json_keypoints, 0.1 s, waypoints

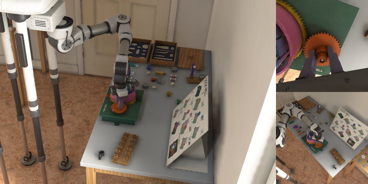R 570 -105 92, -1 -1 -100, 50 -87 0, 25. Base. Camera 841 -1561 1272, -10 80 -59, 99 16 5
{"arm": {"points": [570.8, -104.0, 212.0, 558.2, -85.4, 92.0, 580.9, -124.7, 92.1]}, "base": [0.0, 0.0, 0.000]}

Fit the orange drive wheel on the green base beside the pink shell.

{"arm": {"points": [570.6, -104.2, 208.5, 565.2, -95.4, 88.5, 575.3, -113.1, 88.5]}}
